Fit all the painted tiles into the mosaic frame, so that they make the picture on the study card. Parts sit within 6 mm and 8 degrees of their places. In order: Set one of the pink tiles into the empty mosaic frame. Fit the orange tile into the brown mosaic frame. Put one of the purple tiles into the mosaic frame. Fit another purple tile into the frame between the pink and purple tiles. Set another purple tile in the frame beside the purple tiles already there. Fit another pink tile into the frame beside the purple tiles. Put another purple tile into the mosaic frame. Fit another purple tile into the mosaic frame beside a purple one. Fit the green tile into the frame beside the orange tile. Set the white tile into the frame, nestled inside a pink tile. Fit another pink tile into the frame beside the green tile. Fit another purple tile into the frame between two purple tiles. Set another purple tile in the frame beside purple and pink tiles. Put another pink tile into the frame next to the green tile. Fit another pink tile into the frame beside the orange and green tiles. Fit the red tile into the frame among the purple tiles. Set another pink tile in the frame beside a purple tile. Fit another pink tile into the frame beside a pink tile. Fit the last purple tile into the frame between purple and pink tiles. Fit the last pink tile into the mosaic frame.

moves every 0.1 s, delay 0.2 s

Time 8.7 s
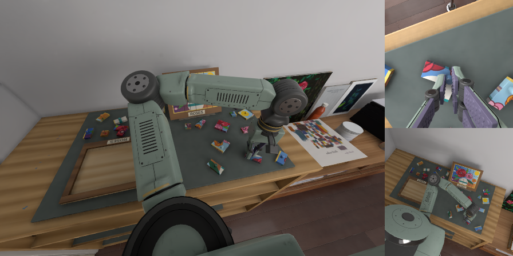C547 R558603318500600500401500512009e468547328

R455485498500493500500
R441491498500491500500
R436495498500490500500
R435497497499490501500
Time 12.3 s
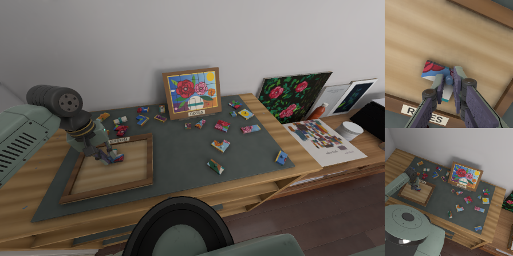C547 R423605313500600500417500444018e413558224

hold
R500488500
R499478502500500500510
R494478509500497500500
R488486519500494500500
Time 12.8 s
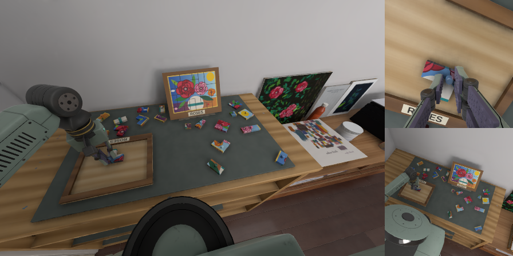C547 R423601313500600500417500444018e413556225

R479493533500490500500
R472498542500487500500
R470502545500485501500
R471505543500486501500
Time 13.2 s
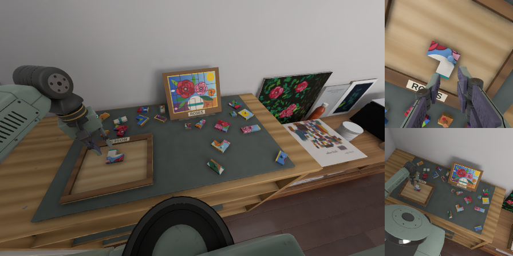C547 R416596323501600500424500435028e412553238

R474505540501487501500
R477505535501489501500
R483505525501492501500
R490504515501495501500
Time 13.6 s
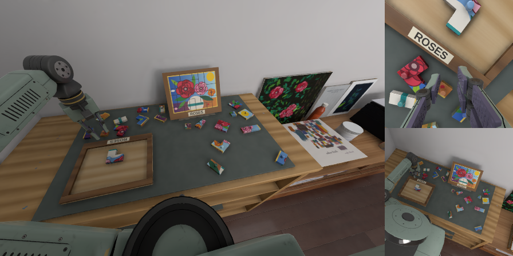C547 R405598341501600499438500421028e411553255

R495502507501497501500
hold
hold
hold
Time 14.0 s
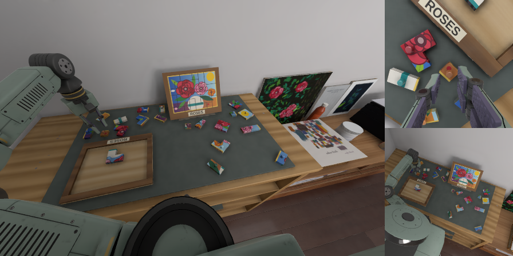C547 R400599347500600500444500417028e411553259

hold
R500507500
R500514500
R500516500
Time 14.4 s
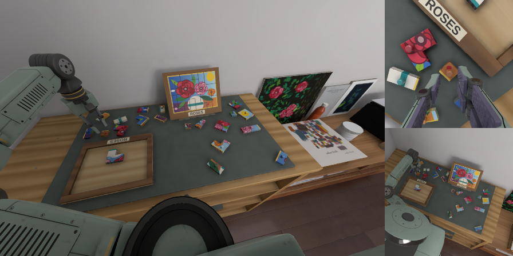C547 R401599347500600500444500417028e411554258

R500514500500500500472
R500509500
R500505500
R500502500
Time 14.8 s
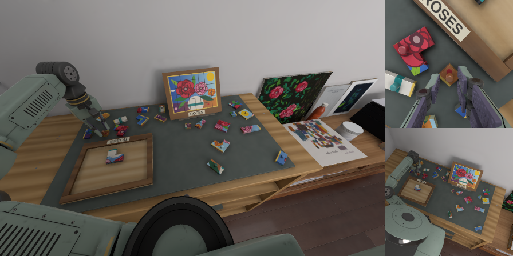C547 R401605347500600500444500417026e411557258

hold
hold
hold
hold
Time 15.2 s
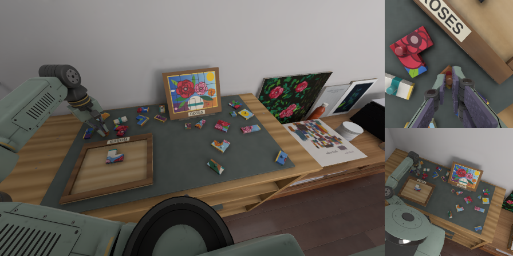C547 R400606347500600500444500417009e410557258

R500489500
R501477498
R503474488
R505479475
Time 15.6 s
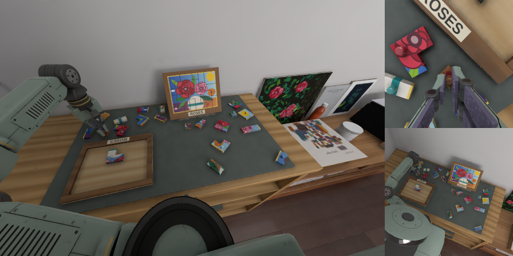C547 R401603347500600500444500417009e411555258

R507487461500499499500
R508494454
R507501461e503497461
R506504473e503498473
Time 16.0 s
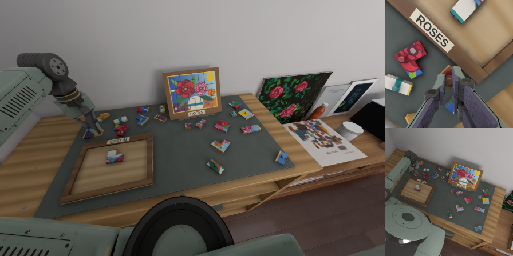C547 R403596334500600501444501417009e411552243

R503507485499499500500
R501508494
R500505498
R500502500
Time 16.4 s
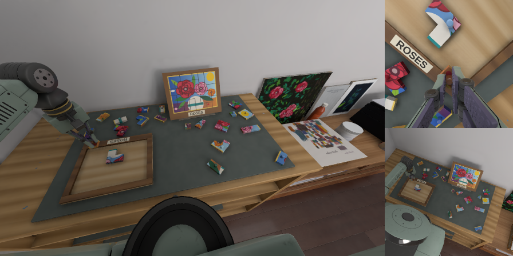C547 R405598324500600500445500416009e412552235

hold
hold
R500506500500501500500
R500511500
R500513500
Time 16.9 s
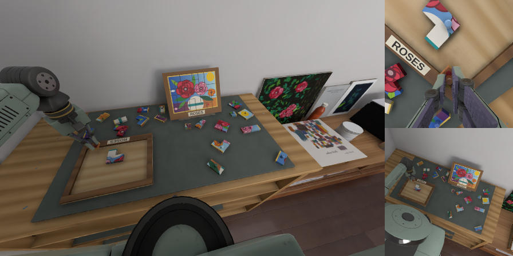C547 R405599324500600500445500416009e412553235

R500512500
R500508500
R500505500500500500510
R500503500500500500509
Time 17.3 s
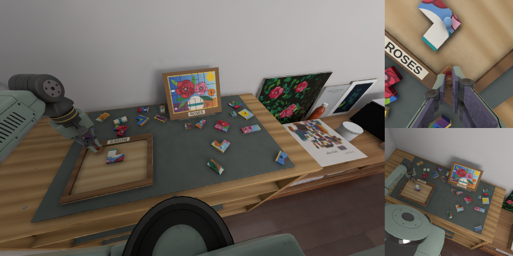C547 R405604324500600500444500417009e411555234

hold
hold
hold
hold
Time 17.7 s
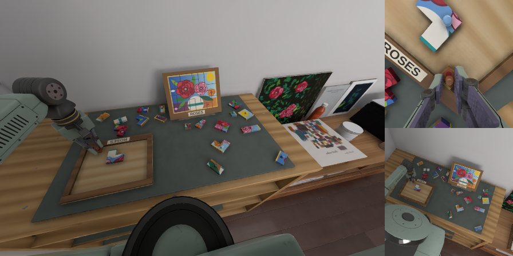C547 R405605324500600500445500417018e411556234

R500488500
R499478501500500500510
R492478508
R482486518
R471494530500498500500
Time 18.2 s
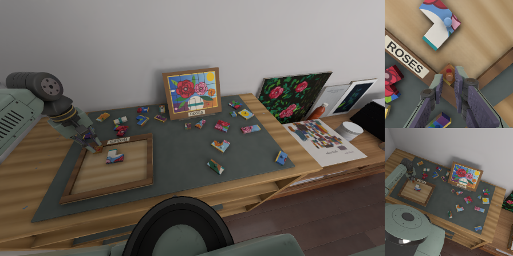C547 R404599324500600500445500417020e412552237

R463500537
R462504537500498500500
R467506533500498500500
R476506525
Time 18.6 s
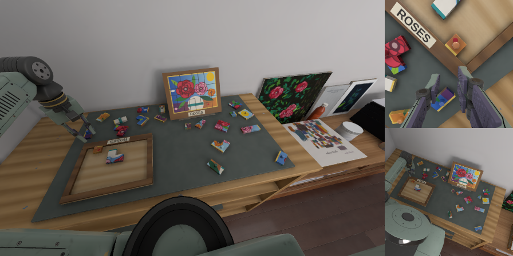C547 R391597338501600500446500416028e411553254

R485504515
R492502507
hold
R500501500500499501500
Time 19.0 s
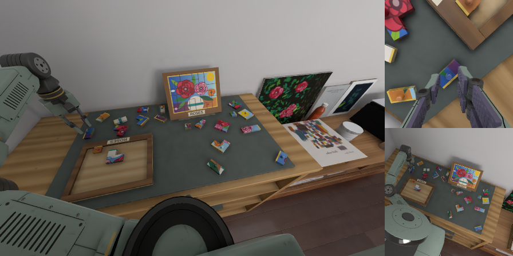C547 R382599347501600500447500415028e412554264

hold
hold
R500507500
R500514500
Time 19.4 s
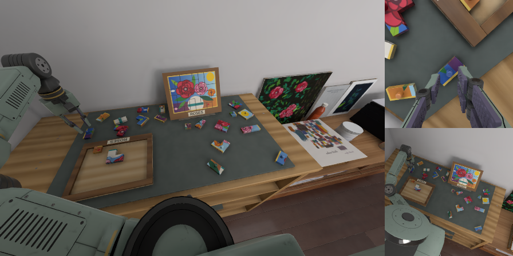C547 R382599347500600500448500415028e412554264

R500516500
R500514500500500500472
R500509500
R500505500
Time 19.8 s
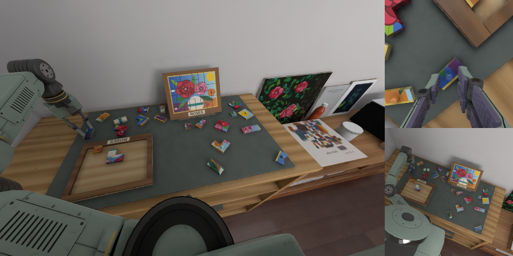C547 R382604347500600500448500414028e411557263

R500502500
hold
hold
R500489500
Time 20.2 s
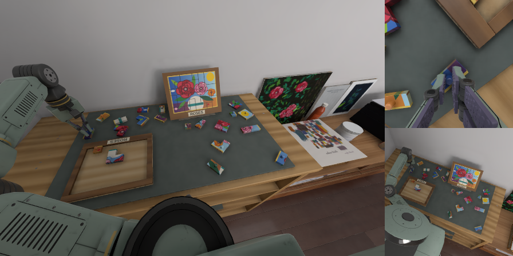C547 R382606347500600500448500414010e411558262

R501478500500499500500
R506475498500494500500
R511479496500486500500
R518485494500476500500
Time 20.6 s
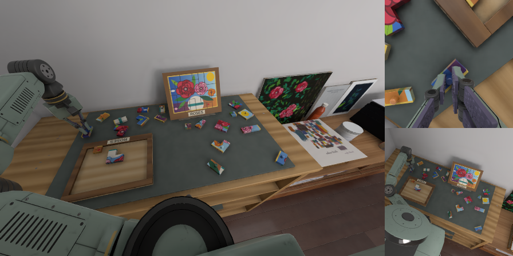C547 R382600347500600500450500414009e412554263

R525491491500468500500
R527496490500465500500
R528498490500463499500
R528499490500464499500
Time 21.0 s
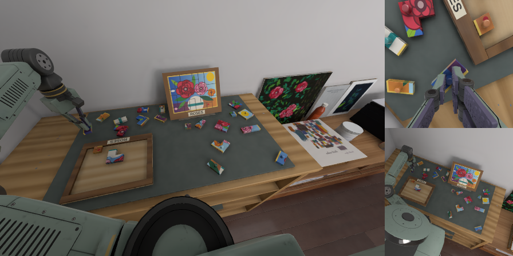C547 R391595344499600500486500401009e412550256

R527499490500464499500
R527499491500464499500
R528499491500464499500
R528499490500463500500e502495489
